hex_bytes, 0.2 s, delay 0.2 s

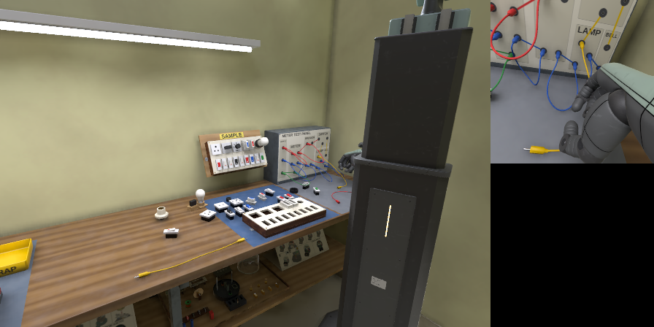R 580 463 1515, -41 91 -8, -28 -4 96, 8, tips 22 37 128, 23 76 131, 8 52 89, -13 48 80. Base. Camera 551, 0 26 96, 100 0 0

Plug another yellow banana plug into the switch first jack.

7E87BD87A847801797ED0800800800800800800800800800800800800800800800
